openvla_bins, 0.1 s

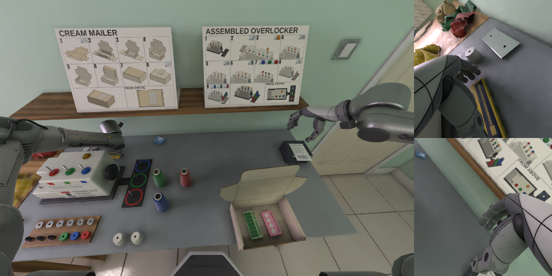R 361 -21 569, -4 65 76, -47 -68 56, 60, tips 12 13 134, 25 89 135, 7 89 136, -11 90 131. L -567 91 851, 0 70 72, 100 0 0, 104, tips 7 22 126, 25 -125 128, 7 -123 129, -12 -124 125. Base. Head 0 46. Camera 1449, 0 -69 -72

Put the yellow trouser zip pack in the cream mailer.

128 128 128 128 128 128 149 128 128 128 128 128 128 128 128 128 128 128 128 128 128 128 129 126 130 255 128 128 128 128 128 128 128 128 128 128 128 128 128 128 128 128 128
